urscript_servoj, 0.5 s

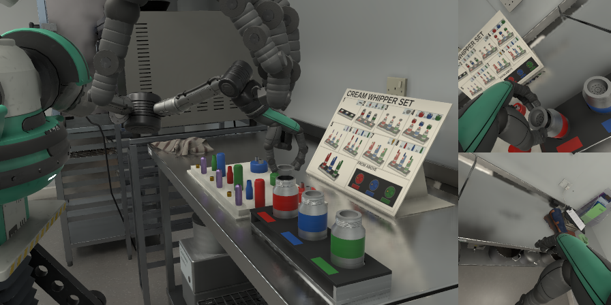R joints 121 95 -73 121 -90 101 -146, 339 -403 398, -1 0 -100, 98 -19 -1, 96, tips 15 -12 123, 21 106 124, 4 106 125, -13 107 122, -28 104 102. L joints 52 51 -45 113 38 -91 60, 519 232 156, 0 0 -100, -96 -29 0, 37, tips 15 -20 124, 24 -72 125, 7 -73 125, -10 -41 61, -21 -40 55. Torso joints 344. Base. Camera 351 -692 426, 5 97 -25, 100 -6 -3
servoj([2.1081, 1.6624, -1.2697, 2.1107, -1.5789, 1.7616, -2.5503]) # right
rq_move(0) # right
set_thumb([0.015, -0.012, 0.123]) # right
set_index([0.021, 0.106, 0.124]) # right
set_middle([0.004, 0.106, 0.125]) # right
set_ring([-0.013, 0.107, 0.122]) # right
set_little([-0.028, 0.104, 0.102]) # right
servoj([0.9079, 0.8913, -0.7919, 1.9707, 0.6623, -1.5931, 1.0472]) # left
rq_move(156) # left
set_thumb([0.015, -0.020, 0.124]) # left
set_index([0.024, -0.072, 0.125]) # left
set_middle([0.007, -0.073, 0.125]) # left
set_ring([-0.010, -0.041, 0.061]) # left
set_little([-0.021, -0.040, 0.055]) # left
set_torso([0.344])
set_base([0.000, 0.000, 0.0000])

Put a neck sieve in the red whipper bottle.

servoj([0.9048, 0.8849, -0.8018, 1.9608, 0.6501, -1.5885, 1.0448]) # left
rq_move(196) # left
set_thumb([0.015, -0.024, 0.124]) # left
set_index([0.024, -0.070, 0.125]) # left
set_middle([0.007, -0.070, 0.124]) # left
set_little([-0.021, -0.040, 0.056]) # left
